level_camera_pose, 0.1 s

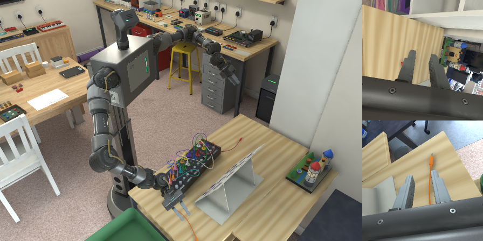R -1 1214 788, 59 59 -56, -79 27 -55, 30. L 362 989 1672, 65 71 -29, 46 -66 -59, 24. Base. Camera 2115, -1 62 79, 100 2 0
R500804447559559444421527445030 L591747668565571471546434441024 B500500500

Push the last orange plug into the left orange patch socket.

R505808436551562440420509441030
